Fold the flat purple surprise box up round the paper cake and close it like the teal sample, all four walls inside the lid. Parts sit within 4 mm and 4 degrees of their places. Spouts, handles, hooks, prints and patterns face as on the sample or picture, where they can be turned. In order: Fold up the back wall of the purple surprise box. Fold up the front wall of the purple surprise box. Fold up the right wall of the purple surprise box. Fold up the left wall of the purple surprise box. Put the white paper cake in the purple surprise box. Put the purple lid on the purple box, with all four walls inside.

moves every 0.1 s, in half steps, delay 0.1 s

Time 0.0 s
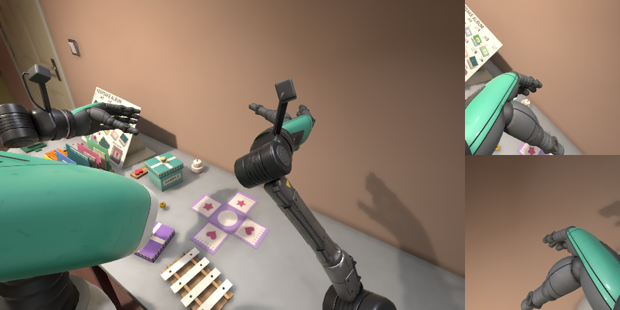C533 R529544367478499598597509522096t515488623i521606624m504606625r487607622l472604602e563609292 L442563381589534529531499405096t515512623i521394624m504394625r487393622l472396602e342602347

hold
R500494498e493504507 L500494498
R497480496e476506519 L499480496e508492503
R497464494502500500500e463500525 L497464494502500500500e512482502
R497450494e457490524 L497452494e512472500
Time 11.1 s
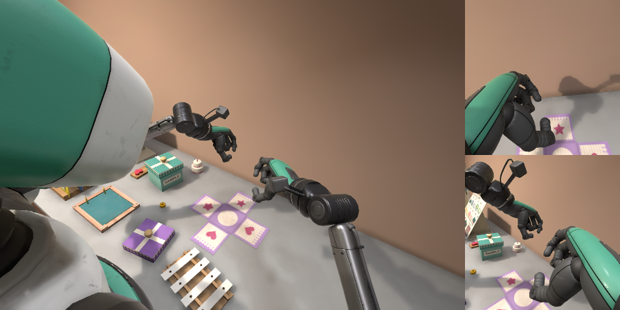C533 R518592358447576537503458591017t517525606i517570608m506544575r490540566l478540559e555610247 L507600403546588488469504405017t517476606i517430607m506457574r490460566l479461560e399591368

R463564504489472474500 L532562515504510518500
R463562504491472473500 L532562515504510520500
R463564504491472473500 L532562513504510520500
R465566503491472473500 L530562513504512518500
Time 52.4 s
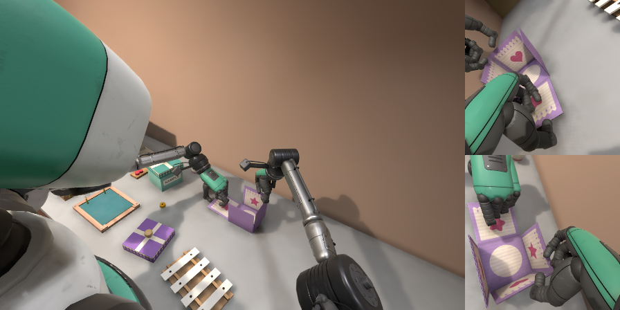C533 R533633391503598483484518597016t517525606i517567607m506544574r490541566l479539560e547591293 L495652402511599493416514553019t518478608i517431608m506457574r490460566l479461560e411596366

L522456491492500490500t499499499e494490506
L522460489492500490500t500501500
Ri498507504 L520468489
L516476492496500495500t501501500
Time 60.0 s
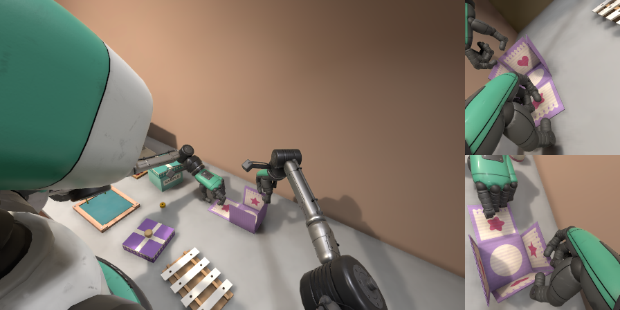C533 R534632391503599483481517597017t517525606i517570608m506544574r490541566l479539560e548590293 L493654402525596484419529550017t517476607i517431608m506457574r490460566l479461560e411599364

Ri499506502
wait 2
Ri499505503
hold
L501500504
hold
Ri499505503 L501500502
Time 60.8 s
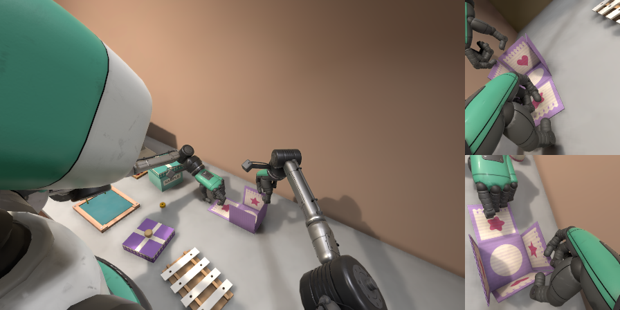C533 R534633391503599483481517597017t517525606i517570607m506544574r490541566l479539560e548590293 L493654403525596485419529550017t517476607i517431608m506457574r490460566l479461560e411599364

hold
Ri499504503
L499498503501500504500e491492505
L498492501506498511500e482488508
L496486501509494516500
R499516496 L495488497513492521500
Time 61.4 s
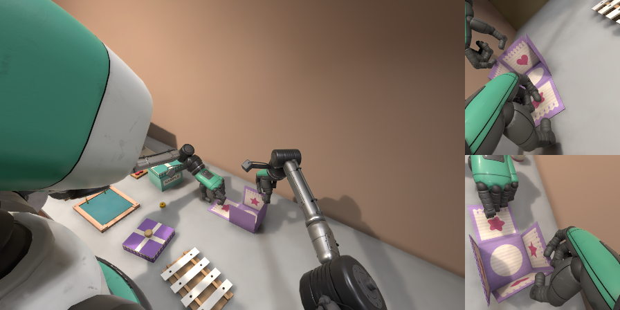C533 R533633391503599483481517597017t517525606i517569607m506544574r490541566l479539560e548590293 L493653403522597487417526550017t517476607i517431608m506457574r490460566l479461560e410598365

L497500499513494519500
L503516497506498513500
L504526499
L506528498
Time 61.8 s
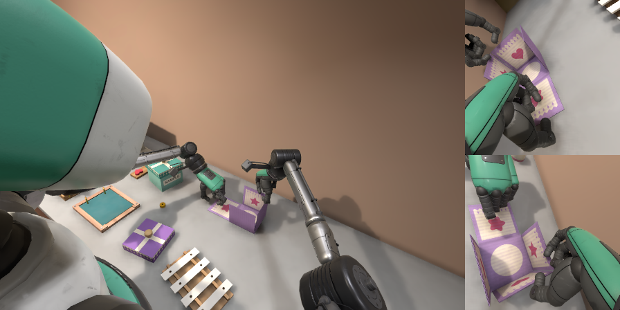C533 R533633391503598483481517597017t517525606i517569607m506544574r490541566l479539560e548590293 L492653402510599495413512548017t517476607i517431608m506457574r490460566l479461560e407596366

Ri499505504 L504520501
L503510501
hold
hold
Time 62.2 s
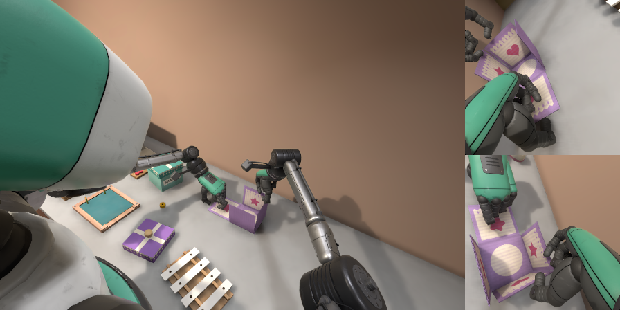C533 R533632391503599483481517597017t517525606i517569608m506544574r490541566l479539560e548590293 L493657402510599494413511548017t517476606i517431608m506457574r490460566l479461560e408598365

hold
Ri499506503 L506504500
R502516499 L511504496
Ri499506502 L515504495
L515502493
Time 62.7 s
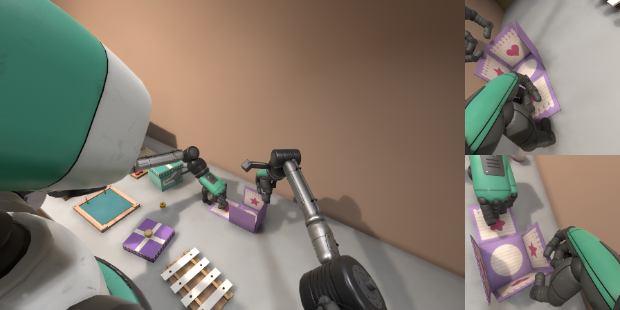C533 R533632391503599483481517597017t517525606i517569608m506544574r490541566l479539560e548590293 L494657401510599494413511548017t517476606i517431608m506457574r490460566l479461560e409598365

R499516498496500499500 L513496494t499499500
L511486494
L510472497499500496500
L510460497498500492500t499498499
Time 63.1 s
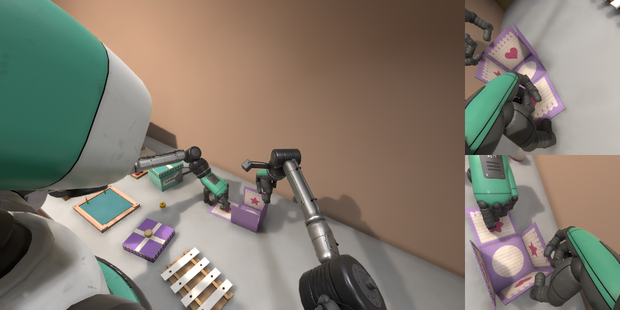C533 R534633391503598483482517597017t517525606i517570608m506544574r490541566l479539560e548590293 L495656400509599494413511548018t517477607i517431608m506457574r490460566l479461560e409598365

L509456497495500491500
L513456496492500490500
Ri499504503 L518458492492500488500
L522462489492500490500
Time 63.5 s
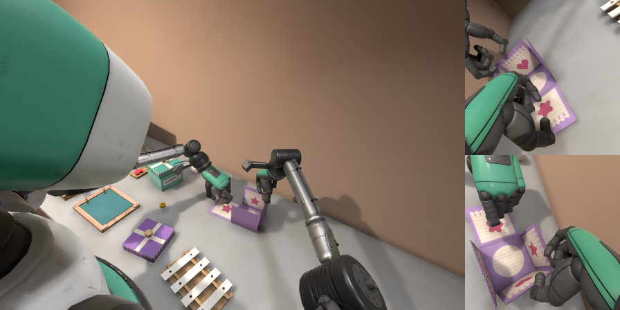C533 R534633391503598483482517597017t517525606i517570608m506544574r490541566l479539560e548590293 L498647399515598492414517548016t517475606i517431608m506457574r490460566l479461560e408597366

L522470489496500493500
L516476492496500495500
Ri499504502 L497480505496500493500e490492503
L472488518495500491500
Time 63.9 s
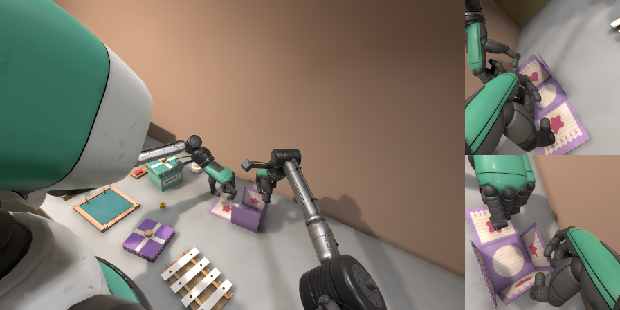C533 R534633391503599483481517597017t517525606i517570608m506544574r490541566l479539560e548590293 L502640397521597488415524547016t517475606i517431608m506457574r490460566l479461560e408596366

L454520528496500493500
L449556529
L470574518
L491574505
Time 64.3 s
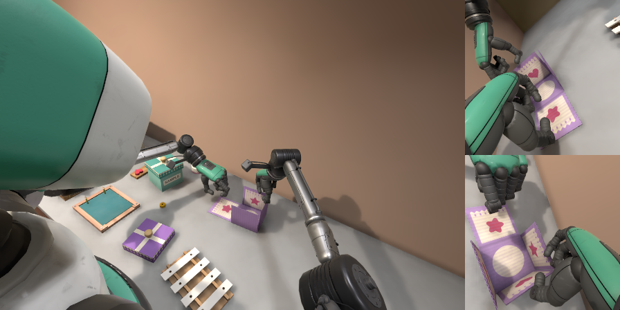C533 R533633391503598483481517597017t517525606i517570608m506544574r490541566l479539560e548590293 L494643401526596486416529546016t517475606i517431608m506457574r490460566l479461560e405597365

Ri499504503 L504552499
L503528501500500500500
hold
hold
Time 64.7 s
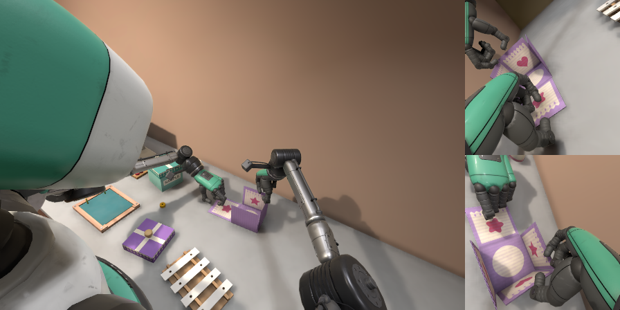C533 R533633391503598483481517597017t517525606i517569608m506544574r490541566l479539560e548590293 L493654401525596486416529546016t517475606i517431608m506457574r490460566l479461560e408600364

hold
hold
R503510501 L504494507501498504500
R504506507 L509490516504498507500
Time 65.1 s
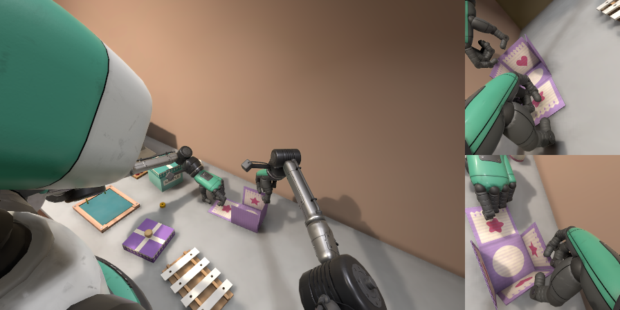C533 R533633391503598483481517597017t517525606i517569608m506544574r490541566l479539560e548590293 L493654402525596486416529546016t517475606i517431608m506457574r490460566l479461560e408600364

R504498507 L518494530507494515500
R503492503496496499500 L524504541511490520500
R504494501497488499500 L524510541511490520500
R509500501500480500500i500499499 L518514530509492516500
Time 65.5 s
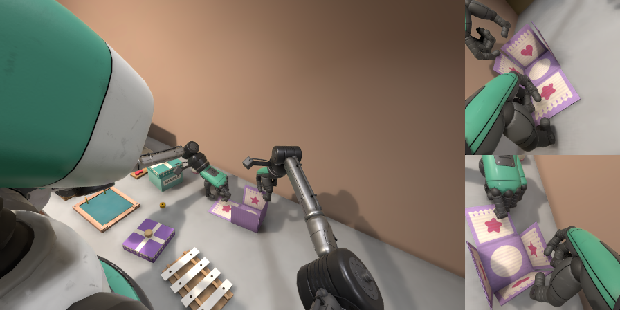C533 R534631392504598481479519596019t517525606i516573610m506544574r490541566l479539560e547589295 L497654408516598492412518543016t517475606i517431608m506457574r490460566l479461560e413597366

R507508502500484500500i501497498 L509516516
R503512501i501497497 L502516506
R500510500 L498510501
R499508498i500499499 L500504500
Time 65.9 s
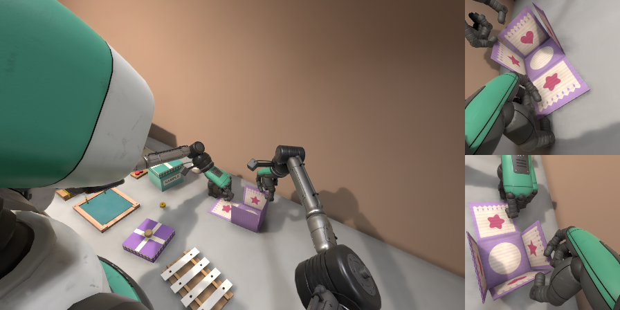C533 R535633393506598482471519594017t517525606i517570607m506544574r490541566l479539560e547588296 L498657412511599495410512541016t517475606i517431608m506457574r490460566l479461560e420594366

Lt501501501
L502504499
R501506497i500500501
R500508494 L505504496
R498510492 L510504492
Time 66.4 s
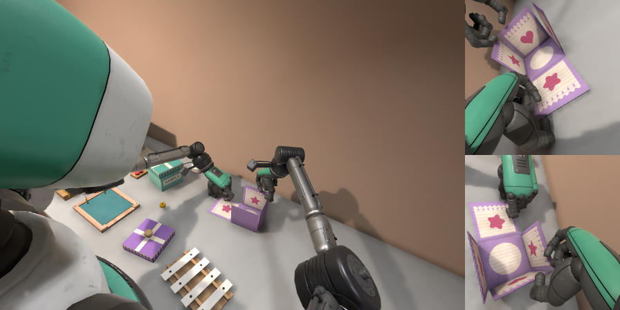C533 R535633392506598482471519594017t517525606i517569607m506544574r490541566l479539560e547588296 L498657412511599495410512541016t517475606i517431608m506457574r490460566l479461560e420594366

R499512492i499501502 L514504491t501501501
R501514496 L515502493
L510496497
Ri499503503 L509488495
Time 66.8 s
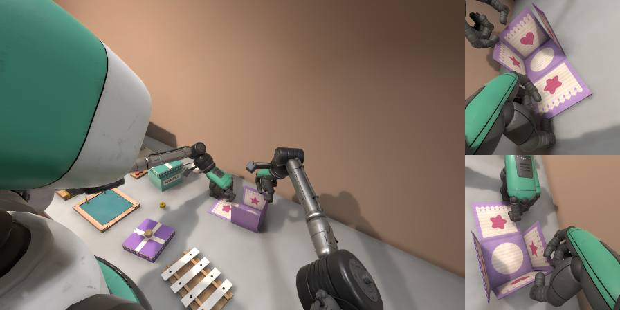C533 R535633392506598483471518594016t517525606i517567606m506544574r490541566l479539560e547589294 L500657411510599496410511541018t517477607i517431608m506457574r490460566l479461560e421595366

Ri499504503 L510474497497500497500
Ri499505503 L511460496496500493500
Ri499505503 L515452493497500490500t499498499e485490511
Ri499506503 L520454489494500489500t499497498
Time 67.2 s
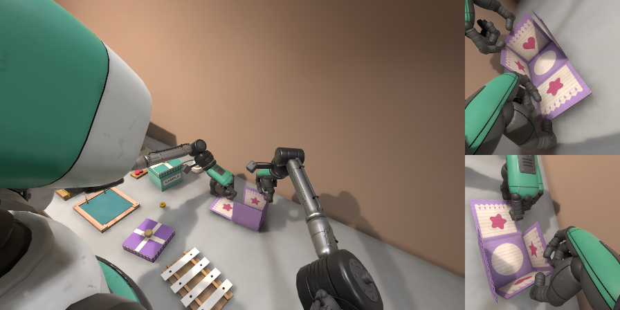C533 R535633392506598483471518594015t517525606i517567607m506544574r490541566l479539560e547589294 L501652410512599494410514541019t518478608i517431608m506457574r490460566l479461560e420594366

R501514497 L524456490494500487500
Ri498507503 L528460489494500489500t499496498
L528470489495502491500t499496498
L522478491t498496499
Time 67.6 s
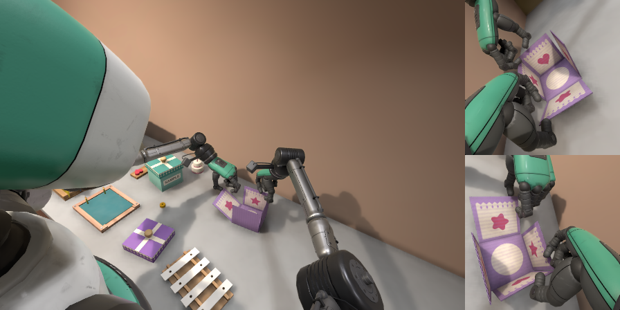C533 R535633392506598483471518594016t517525606i517568607m506544574r490541566l479539560e547589294 L505642408520598491411521540018t518477606i517431608m506457574r490460566l479461560e417593367

Ri499506504 L501484502496500493500
L476490510494500489500
L446520507495500491500t500500501
Ri499505503 L432554493t501501501
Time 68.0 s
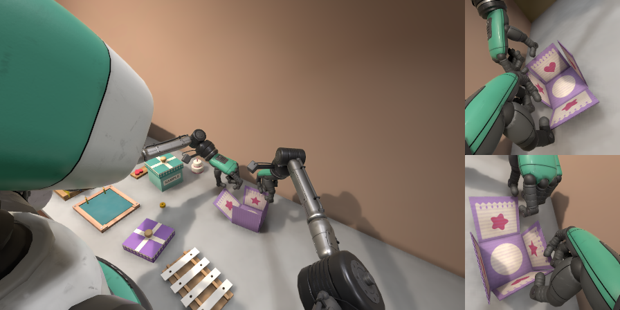C533 R535633392505598483471517594017t517525606i517570608m506544574r490541566l479539560e547589294 L506638408525596489413527540015t516474605i517431608m506457574r490460566l479461560e416593367

L443574468t501502501
Ri499505502 L467572450
L485552461
L494528481
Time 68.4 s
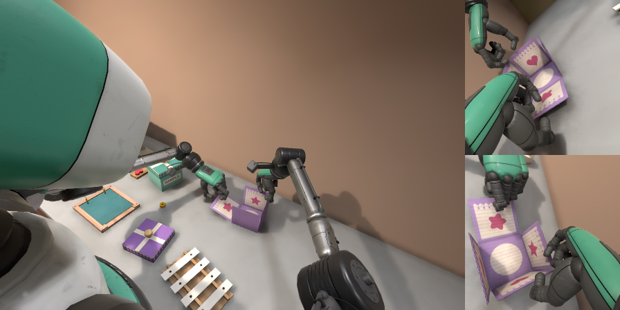C533 R535633392505598484471517594017t517525606i517570608m506544574r490541566l479539560e548589294 L494651402526596488413529540016t517475606i517431608m506457574r490460566l479461560e404600363

Ri499504502 L499510496
hold
hold
hold
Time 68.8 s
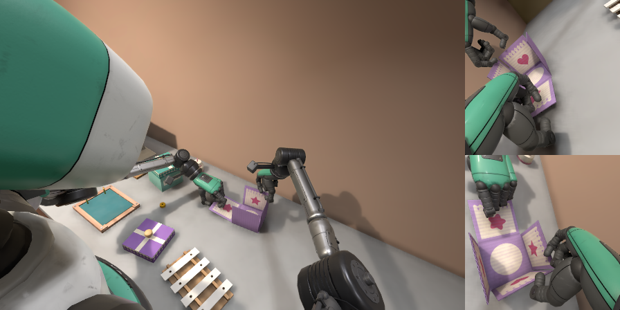C533 R535633392505598484471517594017t517525606i517570608m506544574r490541566l479539560e548589294 L494655399526596488413529540016t517475606i517431608m506457574r490460566l479461560e403602362

R497516497i499503502 L515500493500498500500e501496502
L527498487499496498500
L523488488495496491500
L516474492492498484500
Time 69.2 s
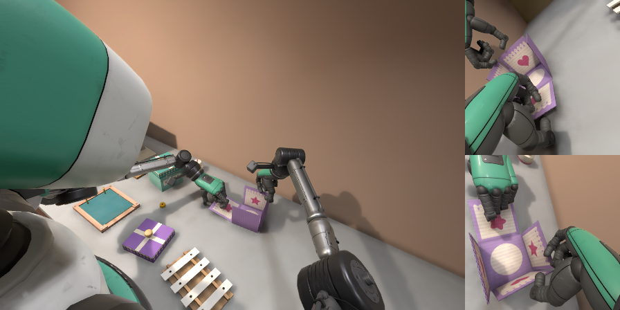C533 R535633392505598483471517594017t517525606i517570608m506544574r490541566l479539560e547589294 L496654398527596488413529539017t517475606i517431608m506457574r490460566l479461560e403602362

L523448493491500480500
L537428486491500478500
Ri499504502 L556428477491500478500
R499516496 L561444476491500480500
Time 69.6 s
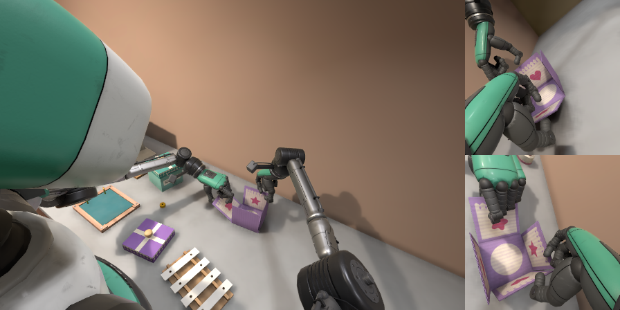C533 R535633392505598483471517594017t517525606i517569608m506544574r490541566l479539560e547589294 L502644395539590483417543536017t517476606i517431608m506457574r490460566l479461560e403603361

L543468484494500487500
L517488494
hold
hold
